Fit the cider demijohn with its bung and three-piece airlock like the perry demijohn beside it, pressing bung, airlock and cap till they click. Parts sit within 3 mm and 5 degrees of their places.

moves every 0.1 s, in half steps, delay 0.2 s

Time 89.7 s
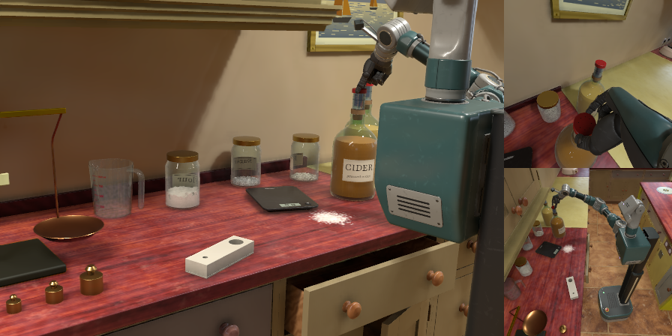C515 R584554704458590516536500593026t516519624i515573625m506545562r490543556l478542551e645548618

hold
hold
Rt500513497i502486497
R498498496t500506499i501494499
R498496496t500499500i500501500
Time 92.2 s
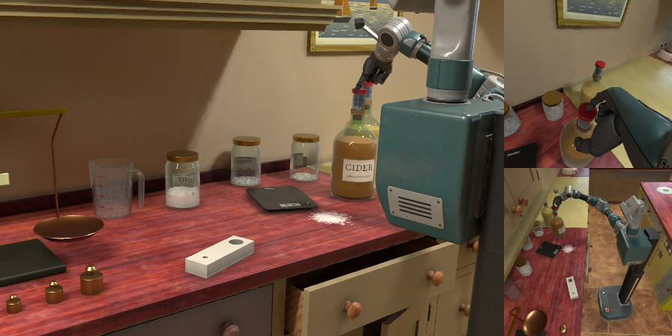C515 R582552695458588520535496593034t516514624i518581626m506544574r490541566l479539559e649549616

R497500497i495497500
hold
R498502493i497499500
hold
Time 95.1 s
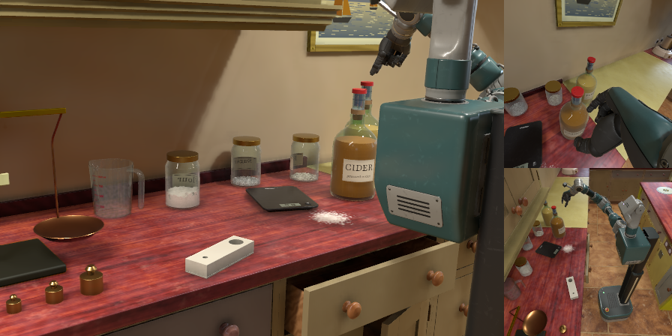C515 R587538669458590515535501594033t515514624i515580625m506544574r490541566l479539560e655547613

done
